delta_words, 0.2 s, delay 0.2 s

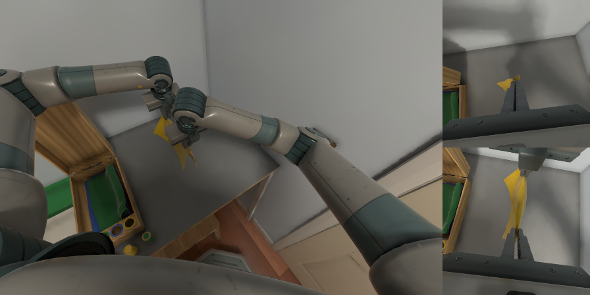R -131 490 397, -22 92 31, 82 0 57, 8. L -238 489 552, -22 92 33, 82 0 57, 3. Base. Head 10 52. Camera 675, 0 79 61, 100 0 0

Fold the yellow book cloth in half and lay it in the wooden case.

R right 32 away 11 cw 3 close 3 L right 38 away 16 cw 3 open 2 B493507519 E499500
